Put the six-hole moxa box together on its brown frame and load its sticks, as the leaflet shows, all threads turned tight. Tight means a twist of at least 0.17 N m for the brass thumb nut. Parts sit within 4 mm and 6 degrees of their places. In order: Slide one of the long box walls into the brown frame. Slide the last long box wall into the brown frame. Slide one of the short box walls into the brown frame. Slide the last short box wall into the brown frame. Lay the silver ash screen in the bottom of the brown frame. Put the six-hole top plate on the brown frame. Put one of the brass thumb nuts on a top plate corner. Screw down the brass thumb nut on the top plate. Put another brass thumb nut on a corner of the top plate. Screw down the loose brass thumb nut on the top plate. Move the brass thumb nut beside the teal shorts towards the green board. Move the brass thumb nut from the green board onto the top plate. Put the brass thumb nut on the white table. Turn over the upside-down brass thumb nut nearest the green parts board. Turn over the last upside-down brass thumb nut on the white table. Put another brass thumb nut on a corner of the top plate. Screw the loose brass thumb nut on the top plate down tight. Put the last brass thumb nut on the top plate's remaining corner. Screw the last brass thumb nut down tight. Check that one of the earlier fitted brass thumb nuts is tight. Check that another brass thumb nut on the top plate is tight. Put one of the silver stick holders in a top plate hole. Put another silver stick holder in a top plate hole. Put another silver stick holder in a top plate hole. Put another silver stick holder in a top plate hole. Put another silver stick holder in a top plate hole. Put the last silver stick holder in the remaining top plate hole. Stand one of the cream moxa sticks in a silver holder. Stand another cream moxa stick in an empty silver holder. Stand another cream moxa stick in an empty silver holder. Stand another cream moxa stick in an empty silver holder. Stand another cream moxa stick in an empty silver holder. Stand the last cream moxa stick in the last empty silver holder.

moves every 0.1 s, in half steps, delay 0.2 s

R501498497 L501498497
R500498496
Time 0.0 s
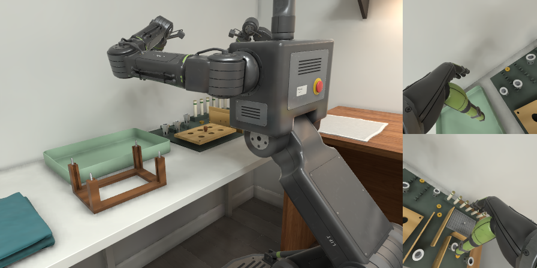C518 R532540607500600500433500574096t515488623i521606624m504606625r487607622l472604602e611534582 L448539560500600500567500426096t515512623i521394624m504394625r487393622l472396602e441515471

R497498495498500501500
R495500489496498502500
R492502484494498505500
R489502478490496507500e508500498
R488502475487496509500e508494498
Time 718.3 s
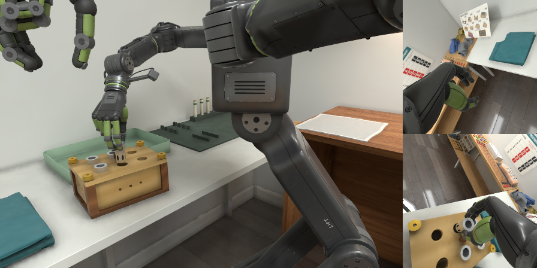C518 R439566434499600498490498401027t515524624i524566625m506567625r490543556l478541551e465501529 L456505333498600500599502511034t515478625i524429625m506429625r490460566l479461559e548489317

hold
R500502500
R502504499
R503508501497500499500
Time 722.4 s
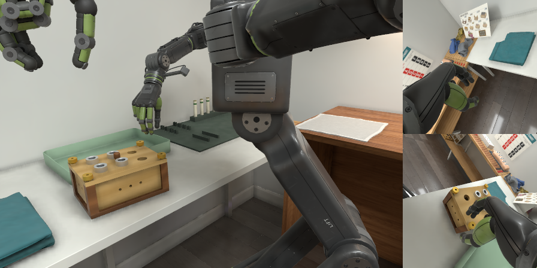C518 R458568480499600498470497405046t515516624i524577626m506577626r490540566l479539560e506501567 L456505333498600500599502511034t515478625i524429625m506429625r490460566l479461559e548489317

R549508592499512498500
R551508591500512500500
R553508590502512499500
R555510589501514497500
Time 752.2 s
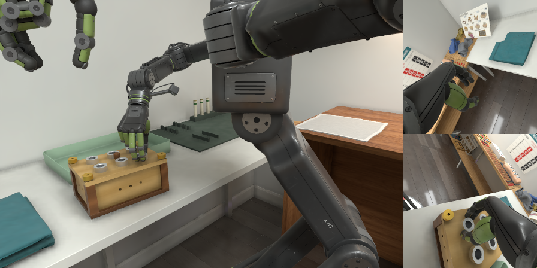C518 R452578444499600497489497401033t516521625i524569626m507571626r490543556l478542551e475519541 L456505333498600500599502511034t515478625i524429625m506429625r490460566l479461559e548489317

R502494504t499507500i500494500m499494500r500499507l501498506
R503478514500502500500t500509499i499497499m499497499l501499505
R503462534500508500500t500505500i500495500m500495499r500500503
R508464565500514500500t500501500i500498500
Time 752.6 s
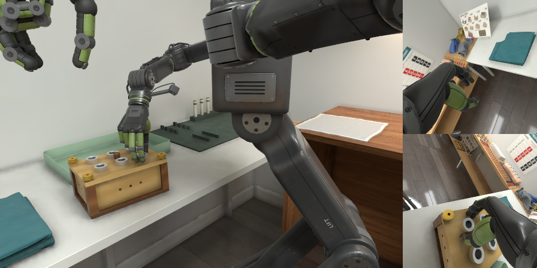C518 R452577444499600497489497401043t515516624i524574626m507575626r490540563l478539557e475519541 L456505333498600500599502511034t515478625i524429625m506429625r490460566l479461559e548489317

R514476596500520500500t500505499i500496500m500495499r500500499l500500499e567470572
R515486608499524498500t501508499i499496499m500495499r500500497l500500497
R514490609501526497500t500502500i500499500m500500501r500500501l500500501
R514494607502524499500t500498501i500501501m500501501r500500502l501500501
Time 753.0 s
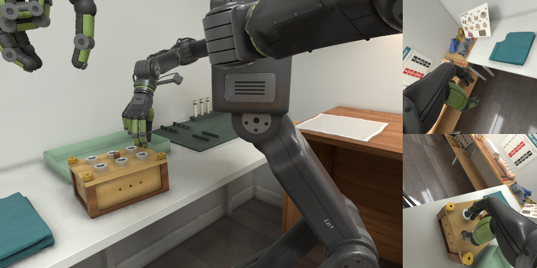C518 R453571457499600497479497402032t515523624i524569625m507570625r490540566l479539559e484514552 L456505333498600500599502511034t515478625i524429625m506429625r490460566l479461559e548489317

R516494606502524499500i500502501r500500502
R516496606500524500500i500501500
R514498607500524500500
R515498608501526497500
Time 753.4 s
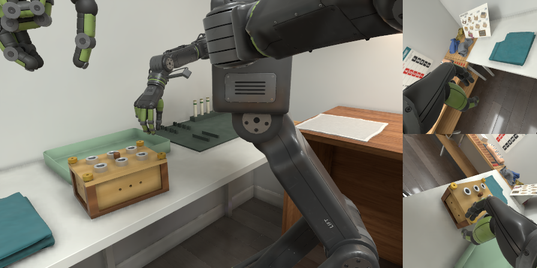C518 R456569481498600497461497408029t515525624i523569626m506569626r490540566l479539559e507510567 L457505333498600500599502511034t515478625i524429625m506429625r490460566l479461559e548489317

R515498608501526497500
R515498608502526499500
R517498607502526499500
R517498607502524499500
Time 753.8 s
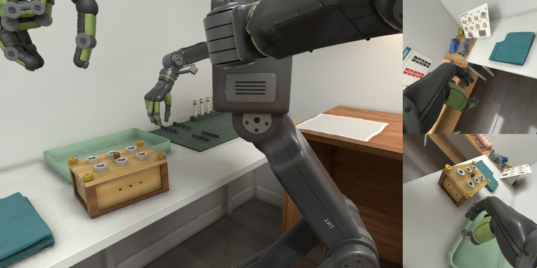C518 R459569505498600498443497418030t515524625i523569625m506569626r490540566l479539559e530507572 L457505333498600500599502511034t515478625i524429625m506429625r490460566l479461559e548489317

R516500606500524500500
R517502607500526500500
R518500605501526497500
R519500607501526497500
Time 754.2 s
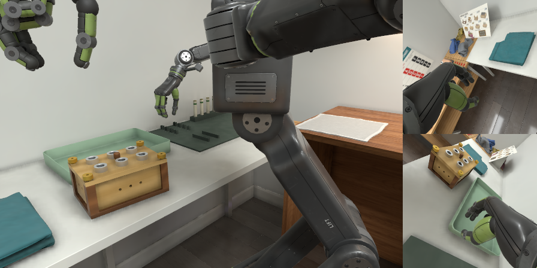C518 R463569529498600498428497430030t515524625i524569625m506569626r490540566l479539559e548503572 L457505333498600500599502511034t515478625i524429625m506429625r490460566l479461559e548489317

R519502607502526499500
R519502607502528499500e533498490 Le500498500
R519500607500528500500
R519500607500526500500
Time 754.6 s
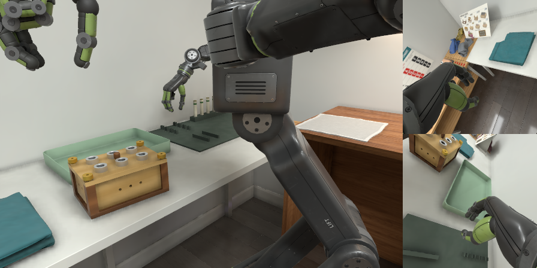C518 R468569553498600499416498446030t515524625i524569625m506569626r490540566l479539559e558500570 L457505333498600500599502511034t515478625i524429625m506429625r490460566l479461559e548489317

R522504603502526499500
R521504606502528499500
R520504604502526499500
R522502603502526499500
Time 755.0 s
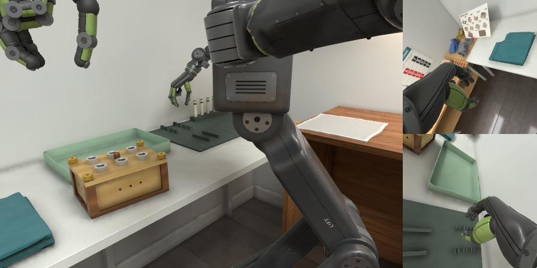C518 R473570579498600499406498467030t515524625i524569625m506569626r490540566l479539559e563500568 L457504333498600500599502511034t515478625i524429625m506429625r490460566l479461559e548489317

R522502605502528499500
R522504603502528499500
R524504604502528499500
R524504604502528499500
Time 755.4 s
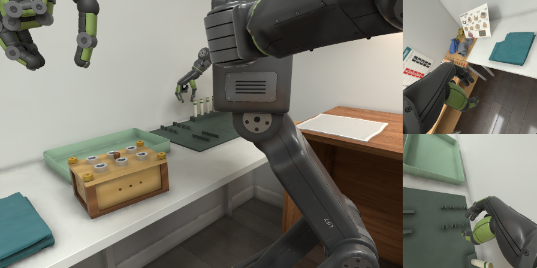C518 R477570600498600500401498485030t515524625i524569625m506569626r490540566l479539559e562500569 L457504333498600500599502511034t515478625i524429625m506429625r490460566l479461559e548489317

R523506600502528499500
R517506581502522499500
R513506558502516499500
R507504532
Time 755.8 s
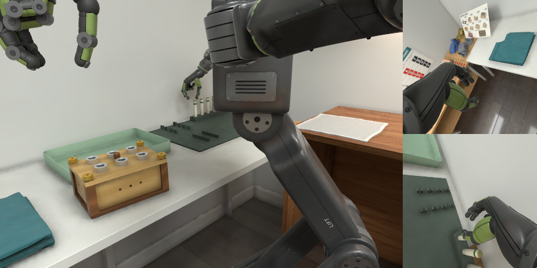C518 R483572623499600500400499506030t515524625i524569625m506569626r490540566l479539559e554502571 L457504333498600500599502511034t515478625i524429625m506429625r490460566l479461559e548489317

hold
R499498498502502499500
hold
hold
